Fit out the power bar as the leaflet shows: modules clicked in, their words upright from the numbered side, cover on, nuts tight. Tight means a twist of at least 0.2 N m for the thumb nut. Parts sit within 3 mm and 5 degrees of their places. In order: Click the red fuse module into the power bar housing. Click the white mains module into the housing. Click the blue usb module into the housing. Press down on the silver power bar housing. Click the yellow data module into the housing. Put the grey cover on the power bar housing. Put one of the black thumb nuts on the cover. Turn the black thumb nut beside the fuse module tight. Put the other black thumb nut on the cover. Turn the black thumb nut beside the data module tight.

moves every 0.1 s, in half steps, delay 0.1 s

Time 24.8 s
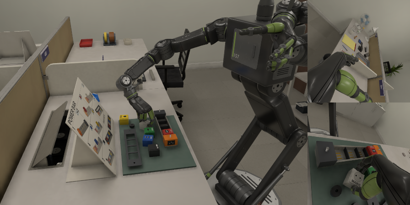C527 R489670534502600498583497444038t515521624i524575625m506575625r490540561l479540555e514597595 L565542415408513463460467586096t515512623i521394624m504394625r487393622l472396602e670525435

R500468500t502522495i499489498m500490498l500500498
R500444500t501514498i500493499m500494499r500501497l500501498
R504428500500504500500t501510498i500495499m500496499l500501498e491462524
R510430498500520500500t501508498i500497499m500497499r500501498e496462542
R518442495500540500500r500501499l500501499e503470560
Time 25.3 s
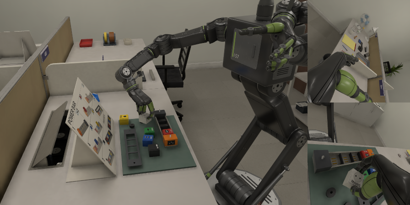C527 R489658534502600498581497441040t515520624i524575625m506576625r490541557l479541552e513591599 L565542415408513463460467586096t515512623i521394624m504394625r487393622l472396602e670525435

R524466491502562500500t501514497i499493499m500493498r499502500e512480572
R529488487502576500500t502525494i499487498m500488497l500500501e518486573
R531500486500582500500t504538487i498480496m499481494e519484567
R531500486500580500500t505542483i498478494m499479492l501500500e515470553
R527498487498570500500t504541484m499480493r500501499l500501499e508464534
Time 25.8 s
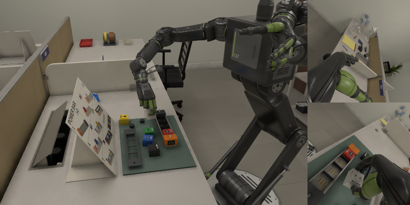C527 R496652531501600499529499404039t515521624i524575625m506575625r490542557l478541552e516585617 L565542415408513463460467586096t515512623i521394624m504394625r487393622l472396602e670524435

R523496487498558500500t504537487i498481495m499482494e505472522
R523496489500552500500t503532490i498484497m499485496e505488514
R524498491500552500500t502525493i499487498m500488497r500500499e506512510
R524500491498554500500t502519496i499491499m500491498e510536510
R522498491498556500500t501514498i499493499m500494499e514556507
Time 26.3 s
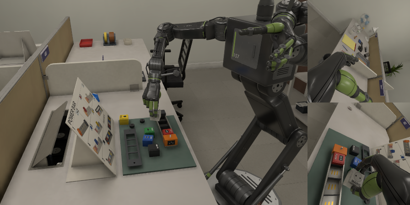C527 R502652527501600499475499403039t515521624i524575626m506575625r490543556l478542551e518580623 L565542415408513463460467586096t515512623i521394624m504394625r487393622l472396602e670524435

R521496489500562502500t501509499i499495499m500496499e510558492
R525498487500572502500t501508499i500496499m500497499e503556470
R527496483498580502500t501509498i500495499m500496499
R529496483498584500500t501514497i500493499m500494498
R531500484500580500500t502521495i499489498m500490497r500500501
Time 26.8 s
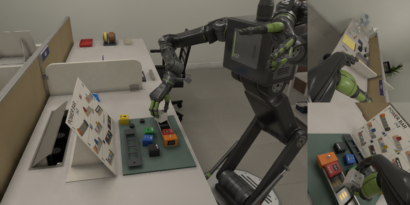C527 R509652523499600498421498439041t515520625i524575625m506576625r490543556l478542551e519595619 L565542415408513463460467586096t515512623i521394624m504394625r487393622l472396602e670524435

R527506487500570502500t503530491i498485497m500486496e496546416
R522514491500550502500t503532490i498483496m499485495r500501500
R512522497502526500500m499485496r500500499
R504522502t502529491i499484497
R502512502502502500500t502528492i499485497m500486496
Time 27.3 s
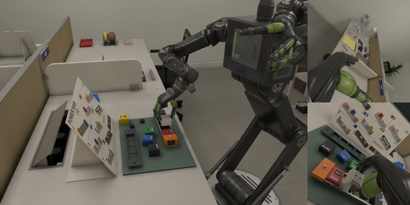C527 R514656520498600498402498481039t515521624i524575625m506575625r490543556l478542551e519607602 L565542414408513463460467586096t515512623i521394624m504394625r487393622l472396602e670524435

Rt502525493i499486497m500488496
Rt502522494i499489498m500490497
Rt502519496i499490499m499491498
Rt502517496i499491498m499492498
Rt502518496i499490498m499491498
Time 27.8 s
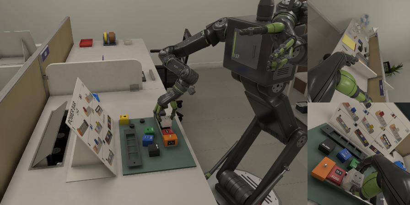C527 R514657520498600498402498481040t515521624i524575626m506575625r490543556l478542551e520608601 L565542415408513463460467586096t515512623i521394624m504394625r487393622l472396602e670524435

R500506504498502498500t502520496m500490498
R498516506t502526493i498486497m500487496
R498526506t504541484i498479494m499480493r500500501
R500530504t506550476i497473492m499475490
R502530502t506550475r500501500
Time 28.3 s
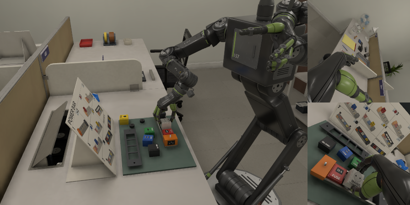C527 R514661521499600498402499482039t515521624i524575625m506575625r490543557l478542551e521609602 L565542415408513463460467586096t515512623i521394624m504394625r487393622l472396602e670524435

R502528502t506550475i497472492m499474490r500500499
R500526502t506549476
R500530502t506547478i497474492m499476491e504506500
R500530504t506543481i498476493m499478492e504506500
R500532504t505539485i498480495m499481494e506510500
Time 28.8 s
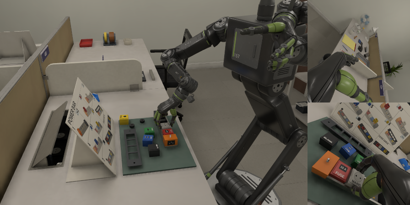C527 R514667521498600497402498482038t514521624i523574625m507574625r490543556l478542551e522612602 L566542415408513463461467586096t515512623i521394624m504394625r487393622l472396602e670524435

R500532504t505538487i499482496m499483495e506510500
Rt505537487
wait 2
R500516506t506543483i498479494m499480493
R500508506t506546480i498477493m499478492
R500500504t506547479i497476493m499477492
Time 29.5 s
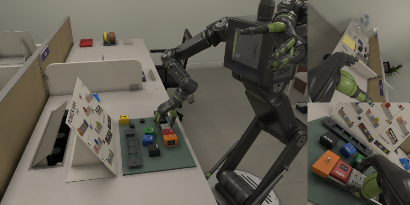C527 R514668521499600497402498482038t514521624i524574625m506574625r490543556l478542551e522612602 L566542415408513463460467586096t515512623i521394624m504394625r487393622l472396602e670524435

R500494504
R500494504t506547480
R500494504t506545481i498477494m500478492
Rt506543483i499478495m500479493
Rt505541484i499480495m500480493
Rt504533489i498484496m499485495
